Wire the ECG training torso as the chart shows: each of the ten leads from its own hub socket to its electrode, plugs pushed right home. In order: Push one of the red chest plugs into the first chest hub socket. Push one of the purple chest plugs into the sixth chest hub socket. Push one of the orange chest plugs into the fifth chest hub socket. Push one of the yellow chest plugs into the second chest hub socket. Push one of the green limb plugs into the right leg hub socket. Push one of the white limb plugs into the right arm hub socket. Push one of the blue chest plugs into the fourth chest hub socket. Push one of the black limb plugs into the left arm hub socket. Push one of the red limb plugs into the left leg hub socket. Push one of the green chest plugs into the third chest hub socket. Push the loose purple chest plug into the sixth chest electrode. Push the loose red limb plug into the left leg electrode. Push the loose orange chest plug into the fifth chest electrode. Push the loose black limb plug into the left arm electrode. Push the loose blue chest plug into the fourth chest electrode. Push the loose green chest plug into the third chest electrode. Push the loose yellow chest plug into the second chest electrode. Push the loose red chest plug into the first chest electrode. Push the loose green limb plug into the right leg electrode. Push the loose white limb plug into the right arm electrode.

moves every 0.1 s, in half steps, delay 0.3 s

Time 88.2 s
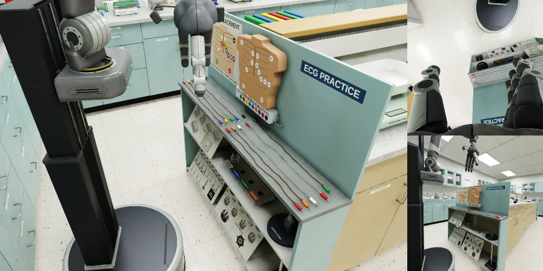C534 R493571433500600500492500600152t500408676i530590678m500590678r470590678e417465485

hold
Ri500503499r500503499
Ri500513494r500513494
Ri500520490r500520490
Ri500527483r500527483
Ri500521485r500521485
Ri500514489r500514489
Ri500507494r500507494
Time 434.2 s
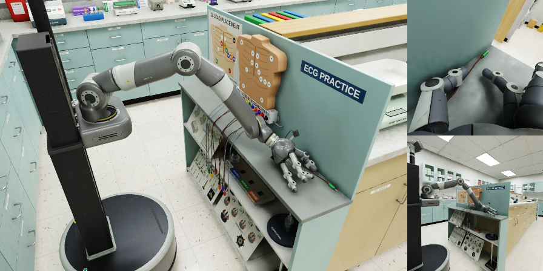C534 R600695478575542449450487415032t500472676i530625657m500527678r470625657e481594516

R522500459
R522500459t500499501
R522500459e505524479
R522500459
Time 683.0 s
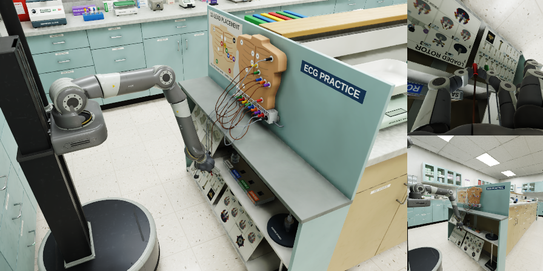C534 R502781580530586541417501556005t500485675i530609669m500513678r470610669e448629563

R464458469505508502500
R449438477508514503500
R445422499513522502500i500496502r500499500
R445414520515528503500i500493504
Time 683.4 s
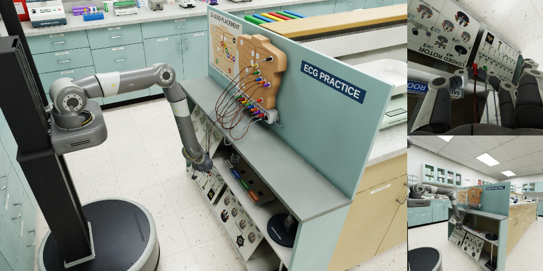C534 R497776575530585542419500558005t500485675i530606671m500513678r470600675e449623562

R446412531516530505500e476414510
R448412534519530506500i500495502r500498501e472416510
R452412534521532505500e473420501
R459414530520532503500i500497501r500497501e474424493
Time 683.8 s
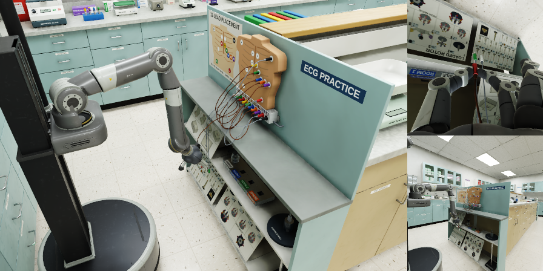C534 R485758577537582544432491573005t500485675i530601674m500513678r470599675e445605563

R471422527521530500500i500496502
R483428523521530498500
R490432519523528497500
R494432519523528497500
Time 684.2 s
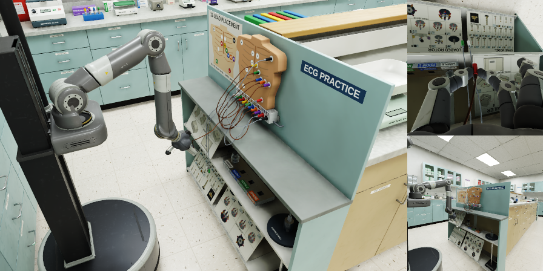C534 R476739584546576546452478585005t500485675i530597675m500513678r470596676e439588563

R498434517523530497500
R498438517525530496500
R498438517525528496500
R498438517524528494500
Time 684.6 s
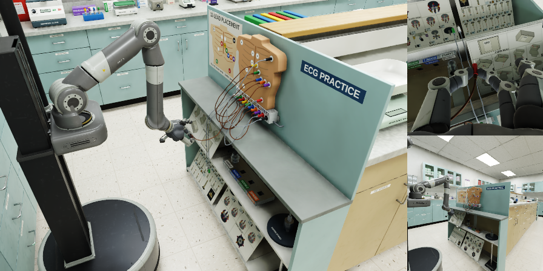C534 R475723587558567546471464589005t500485675i530595677m500513678r470595676e435578560

R499436519522530495500
R499436519522530495500
R498436517524530494500
R498438517524528494500
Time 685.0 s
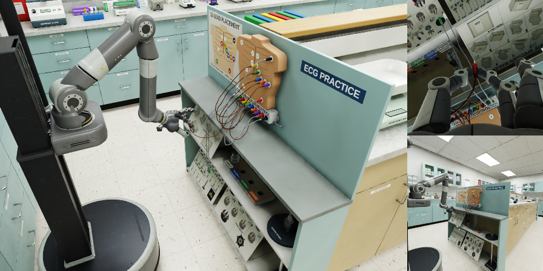C534 R474709591570557543489449585005t500485675i530594677m500513678r470595676e431571558

R503434514524528494500
R506432511524528494500
R510432506526526493500
R518430500528524492500e481472485
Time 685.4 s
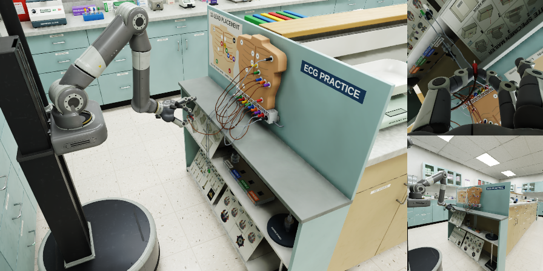C534 R475694594581547536505434575005t500485675i530594677m500513678r470596676e424564558

R525428496527522491500e484474482
R528428490528522490500
R528430490528522490500
R530430489527522488500
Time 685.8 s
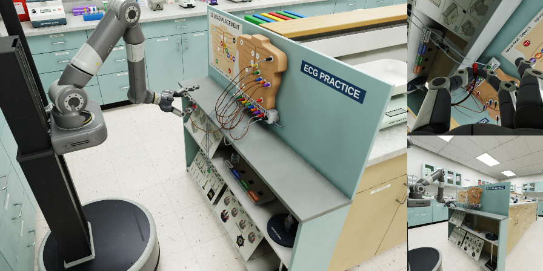C534 R478679594589536528514420558005t500485675i530594677m500513678r470596676e419557555

R530430489527522488500
R528430490528520490500
R528430490530520489500
R530430489529522487500
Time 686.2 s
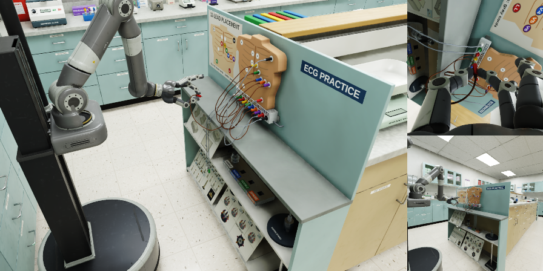C534 R485663591595524519516408536005t500485675i530594677m500513678r470596676e414551551

R531430490528522490500
R533428489528522490500e485482481
R534426487527522488500
R541430488526520489500
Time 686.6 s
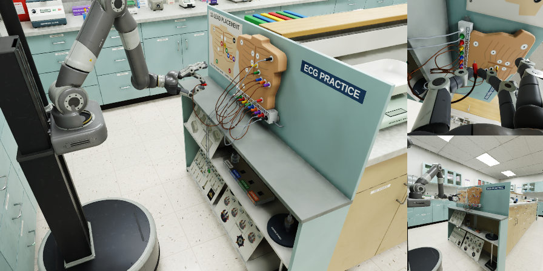C534 R493645589599512506512401509005t500485675i530594677m500513678r470596676e409546548

R554438492524518490500
R567448490520516492500
R579464490515510494500
R583476490509506495500
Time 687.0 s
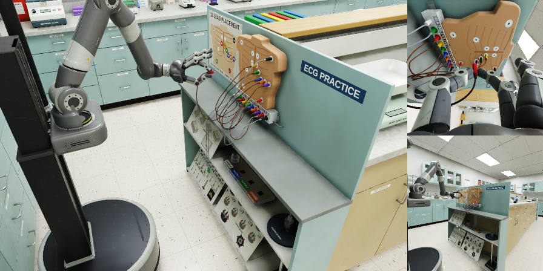C534 R501631586600505495505401490005t500485675i530594677m500513678r470596676e407544544

R582486493504504495500
R580492494503502496500
R575496497t500526487m500457473r500499500
R569496498502498499500e535520493
